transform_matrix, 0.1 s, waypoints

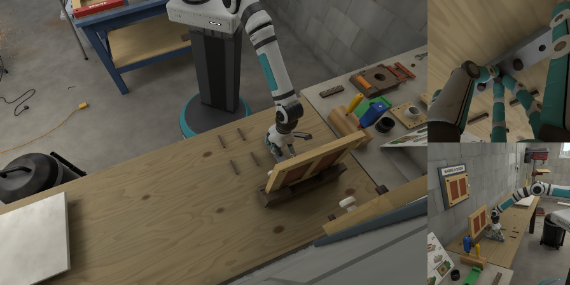R 481 544 42, 0 0 -100, 71 -70 -1, 10, tips 0 -13 146, 97 -31 142, 7 10 146, -8 11 146, -94 -31 143. Base. Camera 994 539 906, -43 -26 -86, -41 91 -7
matrix: 0.702 0.712 -0.004 0.481 0.712 -0.702 0.003 0.544 -0.001 -0.005 -1.000 0.042; gripper: 0.010; thumb: 0.000 -0.013 0.146; index: 0.097 -0.031 0.142; middle: 0.007 0.010 0.146; ring: -0.008 0.011 0.146; little: -0.094 -0.031 0.143
base: 0.000 0.000 0.000

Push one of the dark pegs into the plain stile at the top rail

matrix: 0.701 0.714 0.006 0.481 0.714 -0.701 0.003 0.544 0.007 0.002 -1.000 0.052; gripper: 0.000; thumb: 0.000 -0.009 0.144; index: 0.095 -0.030 0.143; middle: 0.005 0.008 0.144; ring: -0.006 0.008 0.144; little: -0.091 -0.030 0.144
